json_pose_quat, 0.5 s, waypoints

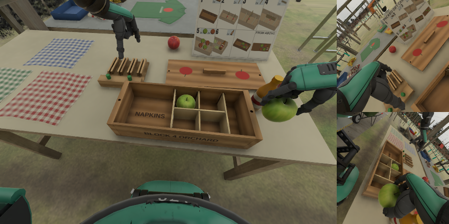R 352 -284 171, 1 0 -100, 32 95 1, 45, tips 16 7 125, 15 88 125, 6 45 63, -10 43 56, -22 42 51. L 559 158 209, -1 0 -100, -94 35 1, 65, tips 15 7 124, 15 -101 125, 6 -44 74, -10 -40 66, -22 -39 59. Base. Head 3 49. Camera 135 4 452, 55 3 -83, 5 -100 -1
{"right": {"position": [0.352, -0.284, 0.171], "rotation": [0.007, 0.162, 0.987, 0.002], "gripper": 0.045, "thumb": [0.016, 0.007, 0.125], "index": [0.015, 0.088, 0.125], "middle": [0.006, 0.045, 0.063], "ring": [-0.010, 0.043, 0.056], "little": [-0.022, 0.042, 0.051]}, "left": {"position": [0.559, 0.158, 0.209], "rotation": [0.002, 0.571, -0.821, -0.003], "gripper": 0.065, "thumb": [0.015, 0.007, 0.124], "index": [0.015, -0.101, 0.125], "middle": [0.006, -0.044, 0.074], "ring": [-0.010, -0.040, 0.066], "little": [-0.022, -0.039, 0.059]}, "base": [0.000, 0.000, 0.000], "head": [0.051, 0.849]}

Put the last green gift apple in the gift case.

{"right": {"position": [0.348, -0.201, 0.170], "rotation": [0.006, -0.130, 0.991, 0.003], "gripper": 0.029, "thumb": [0.017, 0.026, 0.123], "index": [0.016, 0.071, 0.125], "middle": [0.006, 0.045, 0.062], "ring": [-0.010, 0.043, 0.055], "little": [-0.021, 0.041, 0.051]}, "left": {"position": [0.558, 0.158, 0.209], "thumb": [0.015, 0.007, 0.125], "middle": [0.006, -0.044, 0.073], "little": [-0.021, -0.039, 0.059]}}
